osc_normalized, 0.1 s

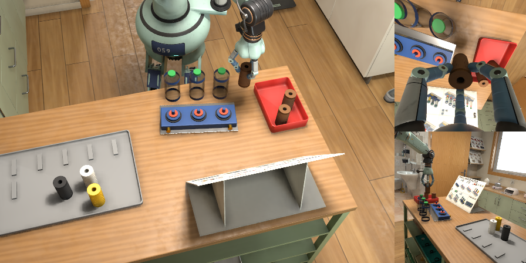R 387 325 196, 1 -1 -100, 3 100 -1, 34, tips 0 -24 145, 22 12 146, -22 12 146. Base. Camera 1392 249 1276, -56 -5 -83, -10 99 1

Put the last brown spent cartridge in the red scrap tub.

[-0.064, 0.144, -0.079, 0.002, 0.004, 0.055, 0.72, 0.000, 0.000, 0.000, 0.000, 0.000, 0.000, 0.000, 0.000, 0.000, 0.000, 0.000, 0.000]
